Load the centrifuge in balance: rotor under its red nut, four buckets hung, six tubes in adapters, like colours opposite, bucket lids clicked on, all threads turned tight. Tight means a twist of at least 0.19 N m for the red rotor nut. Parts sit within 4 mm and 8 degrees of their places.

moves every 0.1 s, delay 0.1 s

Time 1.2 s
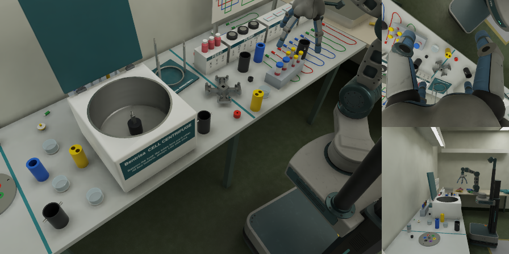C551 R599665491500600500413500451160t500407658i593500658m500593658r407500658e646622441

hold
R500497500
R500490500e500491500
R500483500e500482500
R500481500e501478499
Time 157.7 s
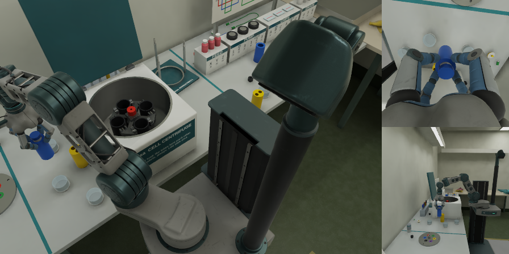C551 R365708409500600501502499600041t500470656i530500657m500530657r470500656e422625371

R530456512499501499500
R530457512
R531459514500502500500e525491502
R534462515
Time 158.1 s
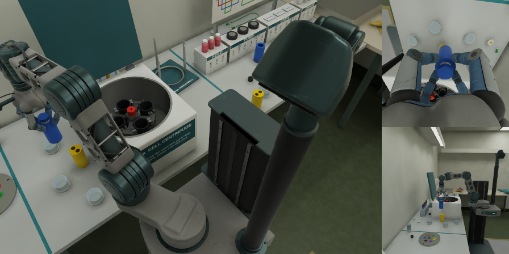C551 R378690414500600500503500600041t500470656i530500657m500530657r470500656e433619370

R538467516500502499500
R540472516
R543480518499502499500
R547489520
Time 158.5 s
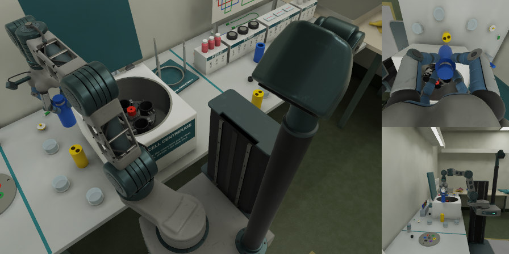C551 R394676421500600501506499600041t500470656i530500657m500530657r470500656e444616370

R546497519500502500500
R541503517
R538509516500502500500
R539516517
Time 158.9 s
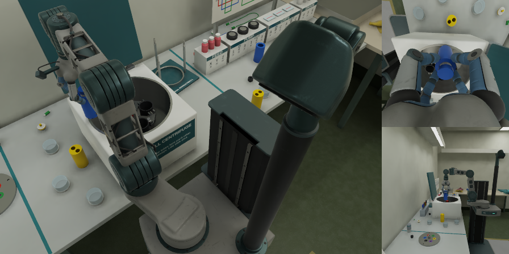C551 R413676429500600500508500600041t500470656i530500657m500530657r470500656e453614369

R537523516500501499500
R530529512500501499500
R519529507
R509525503e504500505
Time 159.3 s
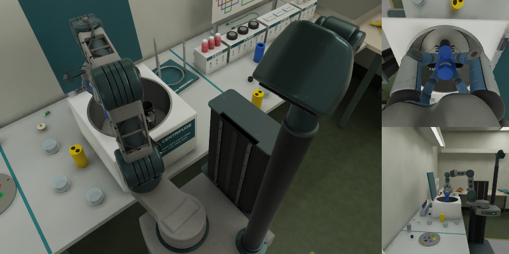C551 R427687435500600500510500600041t500470656i530500657m500530657r470500656e458614371

R502517501
R500508500
hold
hold
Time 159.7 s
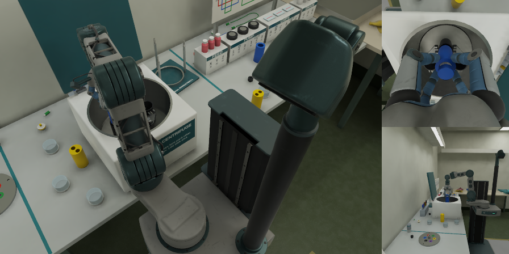C551 R428693435500600500510500599041t500470656i530500657m500530657r470500656e459614372

hold
hold
hold
hold
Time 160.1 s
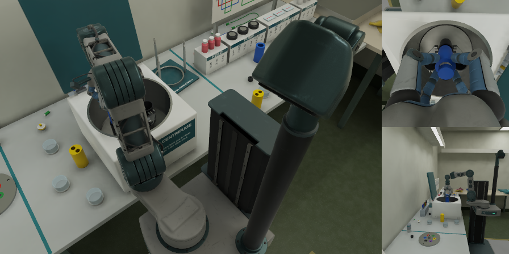C551 R428693435500600500510500600041t500470656i530500657m500530657r470500656e459614372

R499500500
R499502501
R499504501
R500505500
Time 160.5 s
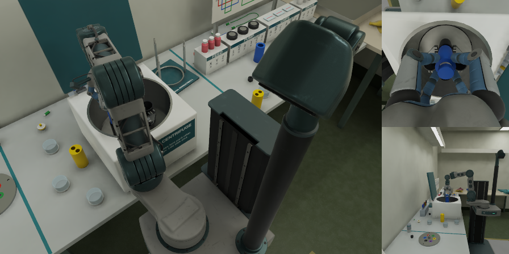C551 R428694436500600500510500600041t500470656i530500657m500530657r470500656e459614372

R500504500
R500503500
R500504500
R500504500t500512495m500478490
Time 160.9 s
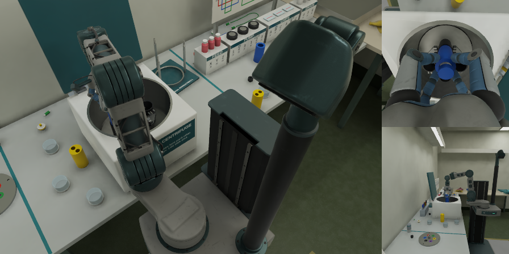C551 R428696436500600500510500600041t500470656i530500657m500530657r470500656e459614373

R500503499
hold
hold
hold
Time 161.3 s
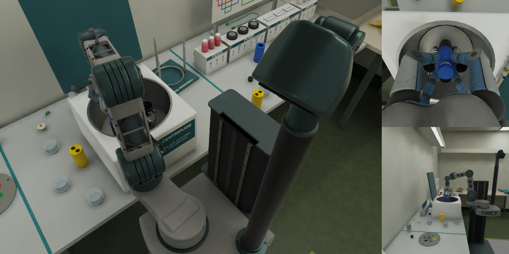C551 R428697435500600500510500599041t500470656i530500657m500530657r470500656e459614373

R501502501
R501506501
R501515500
R500523500
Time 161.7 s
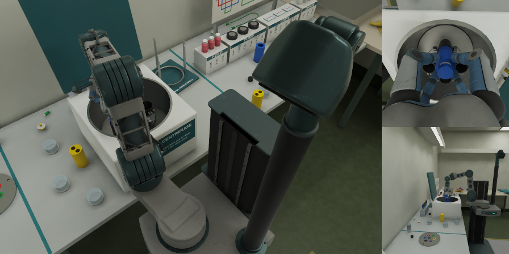C551 R428699436500600500510500599041t500470656i530500657m500530657r470500656e458614373

R500529500
R500530500
R500527499
R500523499t500509497i484500494m500483493r515500494
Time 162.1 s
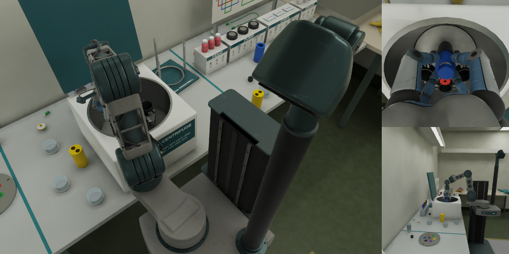C551 R428712436501600500510500599041t500470656i530500657m500530657r470500656e456615378

R500513499t500503499i495500498m500494498r505500498
R500504500t500499500i501500500m500501500r499500500
R500499500500501500500t500497500i503500500m500503500r497500500
Rt500495500i505500500m500505500r495500500
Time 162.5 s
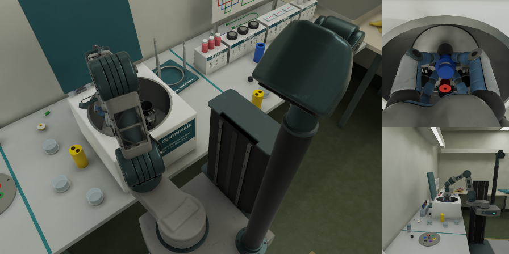C551 R428716436500600500510500599045t500468657i532500657m500532657r468500657e455616379

Rt500493500i506500500m500506500r493500500
hold
hold
hold
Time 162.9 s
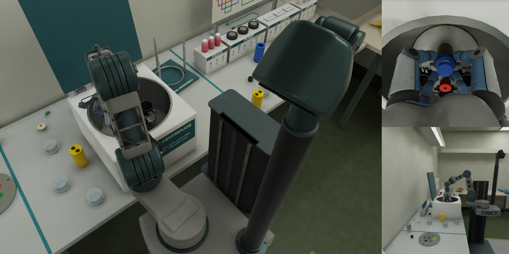C551 R428716436501600500511500599057t500461657i538500657m500538657r462500657e455616379

R500486500
R500472499
R497465498
R490467496
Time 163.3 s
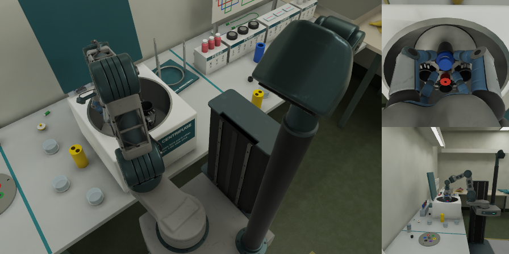C551 R428708435500600500511500599058t500461657i538500657m500538657r461500657e456615377

R476473490500500500500
R464481484
R460488482
R461494483
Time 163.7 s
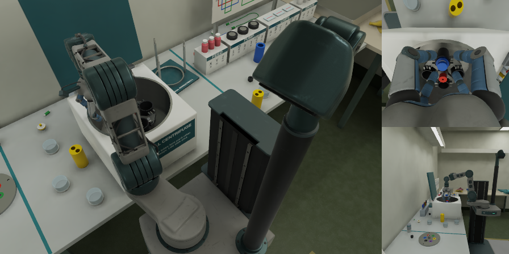C551 R416698431500600500511500599058t500461657i538500657m500539657r461500657e454614372

R459500483
R456504481e481503501
R458509482
R465515485
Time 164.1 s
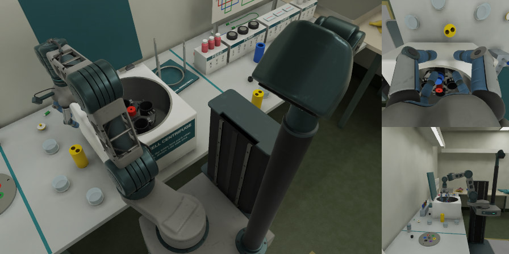C551 R399698423501600500511500599058t500461657i538500657m500539657r461500657e446615371

R473522488
R480528491
R485536493
R487543494
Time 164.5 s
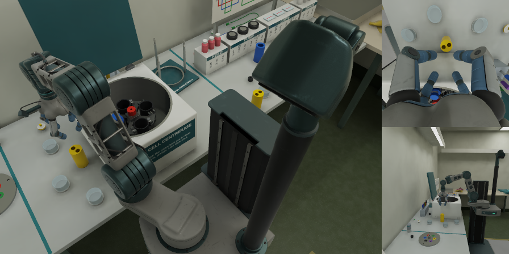C551 R388708418501600500511500599058t500461657i539500657m500539657r461500657e438618372

R493549497
R499549500
R502540501
R501528500
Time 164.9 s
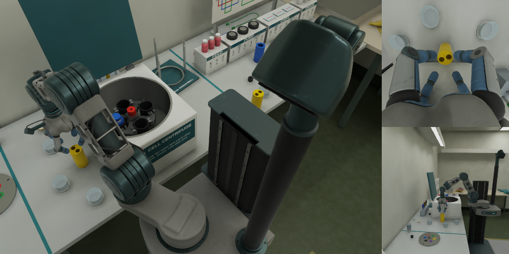C551 R385730417501600500511500599058t500461657i539500657m500539657r461500657e429623378

R501515500
R501505500
hold
hold
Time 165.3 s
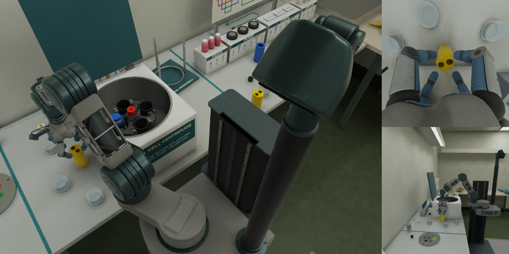C551 R385734417500600500511500599058t500461657i539500657m500539657r461500657e427625379

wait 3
R501501500
R502503501
R502504501
R501505501
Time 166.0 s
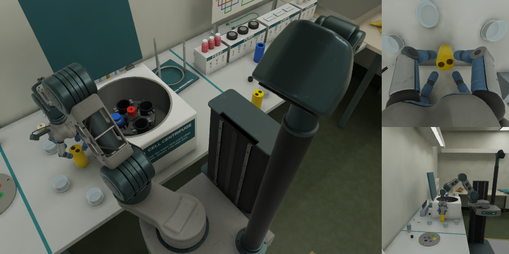C551 R386735417500600500511500599058t500461657i539500657m500539657r461500657e428625379

R500505500
R500505500
R500505500
R500505500
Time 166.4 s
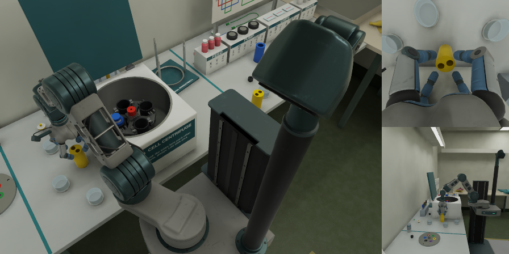C551 R386737418500600500511500599058t500461657i539500657m500539657r461500657e427625380

R500505500
R500505500
R500504500t500510500i491500500m500496500r510500500
R500502500500501500500
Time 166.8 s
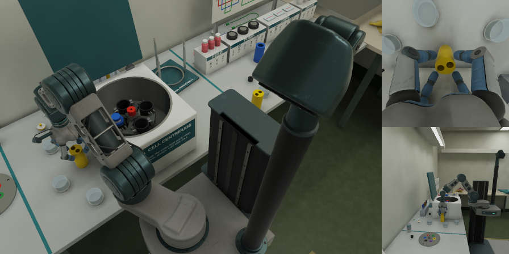C551 R386739418500600500511500599058t500461657i538500657m500538657r461500657e426626381

Rt500504500i496500500m500496500r505500500
Ri501500500m500496500r499500500
Rm500496500r498500500
Rm500496500
Rt500503500i495500499m500496499r505500499
Rt500509497i486500495m500488495r514500495
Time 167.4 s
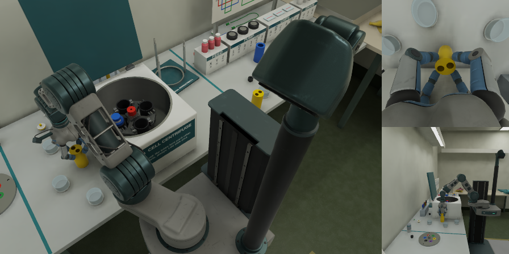C551 R386740418500600500512500599046t500467657i533500657m500532657r467500657e426627381

Rt500514494i478500491m500480491r522500491
R500492499t500514494i478500491m500479491r521500491
R500479499
R498465499
R496454498
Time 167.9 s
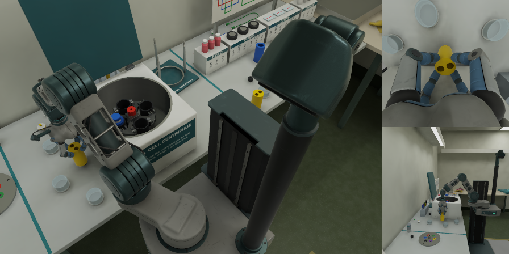C551 R386734417500600500512500599043t500469656i531500657m500531657r469500656e427625380

R498448499500499500500
R503446502500498500500e521488490
R508446506500497500500
R509446508499495500500
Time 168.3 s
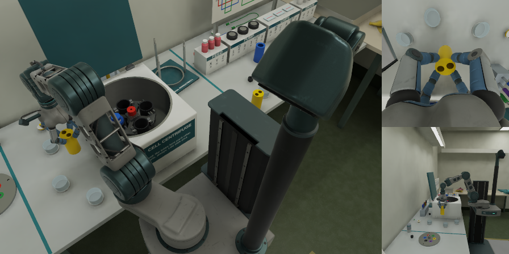C551 R386712418500600501510499600043t500469656i531500657m500531657r469500656e435619373

R508446508499494500500
R509446508500492499500
R510450510500490499500
R512456511500488500500
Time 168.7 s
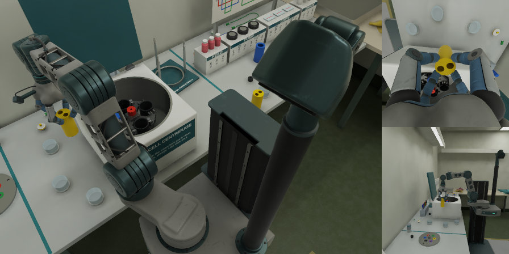C551 R390689421500600501499499600043t500469656i531500657m500531657r469500656e442617371

R515466515499486500500
R520478519499485499500
R523488521500484499500
R524493521500483500500
